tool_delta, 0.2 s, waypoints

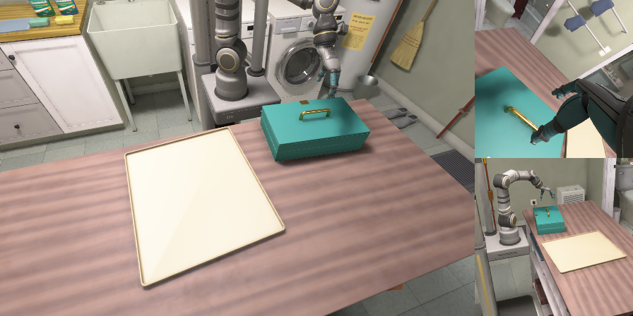R 275 403 633, 1 100 0, 17 0 -99, 78, tips 13 -7 104, 20 83 106, 5 86 105. Base. Camera 1478, 1 76 65, 100 -2 0

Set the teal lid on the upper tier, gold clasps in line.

done
